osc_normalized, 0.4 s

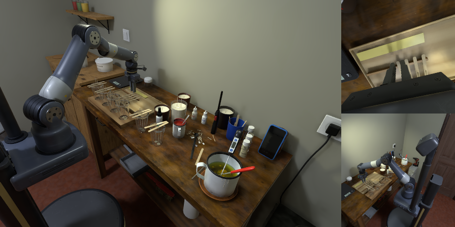R 606 172 48, 0 1 -100, -2 -100 -1, 16. Base. Camera -57 -816 618, 61 58 -54, 71 -70 4

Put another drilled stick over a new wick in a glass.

[-0.001, 0.011, -0.107, 0.000, 0.000, 0.000, 0.71, 0.000, 0.000, 0.000]
